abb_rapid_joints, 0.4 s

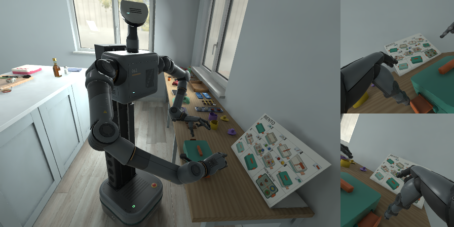R joints 44 41 -73 69 0 31 70, 616 -3 114, 9 66 -75, 47 63 61, 70, tips 17 -13 122, 29 104 124, 6 44 75, -13 40 66. L joints 6 70 -76 120 -59 -77 142, 419 233 93, 67 -3 -74, -69 -37 -62, 96, tips 16 12 122, 29 -106 123, 6 -107 125, -13 -40 66. Torso joints 706. Base. Camera 723 -633 669, -48 75 -46, 82 57 8
T_ROB_R: MoveAbsJ [44.1,41.1,-72.6,69.4,-0.2,31.0,70.2], vmax, fine, tool0;
T_ROB_R: g_MoveTo 70.4;
T_ROB_R: Set_thumb [16.6,-12.8,121.9];
T_ROB_R: Set_index [28.9,104.3,124.1];
T_ROB_R: Set_middle [5.6,43.8,75.3];
T_ROB_R: Set_ring [-13.1,40.3,66.4];
T_ROB_L: MoveAbsJ [6.2,70.4,-75.8,119.7,-59.2,-77.3,141.6], vmax, fine, tool0;
T_ROB_L: g_MoveTo 96.0;
T_ROB_L: Set_thumb [16.4,12.2,121.8];
T_ROB_L: Set_index [29.1,-106.1,123.4];
T_ROB_L: Set_middle [5.6,-107.2,124.8];
T_ROB_L: Set_ring [-13.1,-40.3,66.3];
Set_torso [705.6];
Set_base [0.0,0.0,0.0];

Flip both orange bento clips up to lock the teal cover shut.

T_ROB_R: MoveAbsJ [44.0,36.2,-73.5,62.0,1.2,35.1,68.0], vmax, fine, tool0;
T_ROB_R: g_MoveTo 70.5;
T_ROB_R: Set_thumb [16.7,-12.8,121.9];
T_ROB_R: Set_index [29.0,104.8,124.2];
T_ROB_R: Set_middle [5.6,43.8,75.4];
T_ROB_R: Set_ring [-13.1,40.3,66.1];
T_ROB_L: Set_thumb [16.5,12.3,121.7];
T_ROB_L: Set_index [28.7,-105.9,123.1];
T_ROB_L: Set_middle [5.6,-107.4,124.8];
T_ROB_L: Set_ring [-13.3,-40.3,65.8];
